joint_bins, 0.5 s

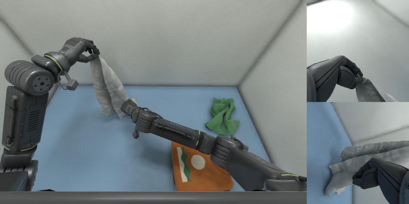R joints 33 11 -71 94 -8 -47 15, 491 118 922, 57 0 -82, 41 87 29, 0, tips 12 36 104, 18 43 106, 3 41 105, -11 42 102, -23 43 92. L joints 16 35 1 131 44 -55 6, 531 201 1211, 64 -30 -70, -64 30 -71, 0, tips 13 -35 103, 18 -47 105, 4 -47 105, -11 -42 102, -23 -44 92. Torso joints 838. Base. Head 0 54. Camera 126 2 1498, 58 0 -82, 0 -100 0

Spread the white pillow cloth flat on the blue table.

125 128 131 129 131 125 132 17 128 118 129 128 138 129 128 136 129 128 135 128 128 135 128 126 127 127 123 129 133 124 0 128 128 128 128 128 128 128 128 128 128 128 128 128 128 128 128 128 128 128 128 128
